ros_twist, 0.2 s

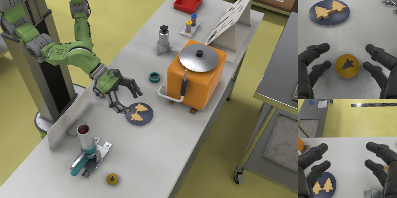R 668 -307 275, 79 -4 -61, -5 -100 0, 66, tips 18 -41 147, 18 41 147, -18 41 147, -18 -41 146. L 448 -145 32, 70 -39 -60, -49 -87 0, 61, tips 18 39 147, 18 -39 147, -18 -39 147, -18 39 147. Base. Camera 1018 -895 1187, -26 55 -80, 90 43 0

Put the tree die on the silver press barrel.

right_twist: {linear: {x: 0.000, y: 0.000, z: 0.000}, angular: {x: 0.00, y: 0.00, z: 0.00}}
right_gripper: {position: 0.066}
right_thumb: {thumb_x: 0.000, thumb_y: 0.000, thumb_z: 0.000}
right_index: {index_x: 0.000, index_y: 0.000, index_z: 0.000}
right_middle: {middle_x: 0.000, middle_y: 0.000, middle_z: 0.000}
right_ring: {ring_x: 0.000, ring_y: 0.000, ring_z: 0.000}
left_twist: {linear: {x: -0.001, y: 0.002, z: -0.012}, angular: {x: 0.00, y: 0.00, z: 0.00}}
left_gripper: {position: 0.062}
left_thumb: {thumb_x: 0.000, thumb_y: 0.000, thumb_z: 0.000}
left_index: {index_x: 0.000, index_y: 0.000, index_z: 0.000}
left_middle: {middle_x: 0.000, middle_y: 0.000, middle_z: 0.000}
left_ring: {ring_x: 0.000, ring_y: 0.000, ring_z: 0.000}
cmd_vel: {linear: {x: 0.000, y: 0.000}, angular: {z: 0.00}}
